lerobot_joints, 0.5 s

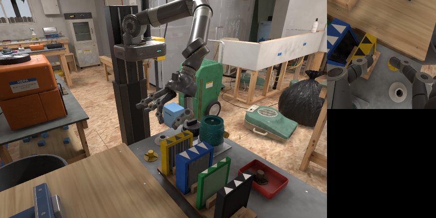R joints -37 72 -63 97 33 32 122, 679 -232 186, 18 -62 -76, -93 -35 7, 33, tips 0 -29 176, 30 125 157, 0 27 178, -30 124 158. Torso joints 906. Camera 1155 -592 536, -73 52 -45, 59 80 -4
{"j1.pos": -36.5, "j2.pos": 72.4, "j3.pos": -62.7, "j4.pos": 96.7, "j5.pos": 33.2, "j6.pos": 31.9, "j7.pos": 122.1, "grip.pos": 22, "thumb_x.pos": 0.0, "thumb_y.pos": -29.5, "thumb_z.pos": 176.0, "index_x.pos": 30.3, "index_y.pos": 124.6, "index_z.pos": 156.9, "middle_x.pos": 0.0, "middle_y.pos": 27.3, "middle_z.pos": 177.8, "ring_x.pos": -30.3, "ring_y.pos": 123.5, "ring_z.pos": 158.1, "t1.pos": 906.0}

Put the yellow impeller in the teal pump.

{"j1.pos": -37.7, "j2.pos": 89.4, "j3.pos": -65.1, "j4.pos": 95.4, "j5.pos": 37.9, "j6.pos": 35.7, "j7.pos": 138.5, "grip.pos": 22, "thumb_x.pos": 0.0, "thumb_y.pos": -29.4, "thumb_z.pos": 175.9, "index_x.pos": 30.3, "index_y.pos": 124.5, "index_z.pos": 157.5, "middle_x.pos": 0.0, "middle_y.pos": 27.1, "middle_z.pos": 177.7, "ring_x.pos": -30.3, "ring_y.pos": 125.1, "ring_z.pos": 156.9, "t1.pos": 906.1}
